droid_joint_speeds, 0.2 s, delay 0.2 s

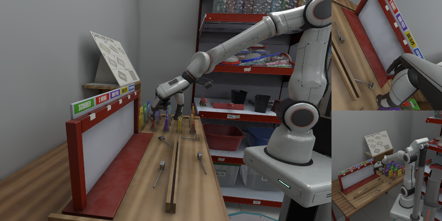R joints 34 -6 127 23 24 -70, 514 -263 128, 3 -29 -96, 100 2 3, 57, tips 22 14 177, 22 122 178, 8 62 105, -15 57 94, -30 55 85. Torso joints 432. Base. Camera 747 511 356, -28 -93 -24, -96 28 4

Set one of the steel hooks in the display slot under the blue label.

[-0.09, -0.07, 0.12, -1.26, -0.06, 2.07, 0.76, 0.001, 0.033, -0.062, 0.005, -0.044, -0.080, 0.000, 0.000, 0.000, 0.000, 0.000, 0.000, 0.000, 0.000, 0.000, 0.000, 0.000, 0.000, 0.00]
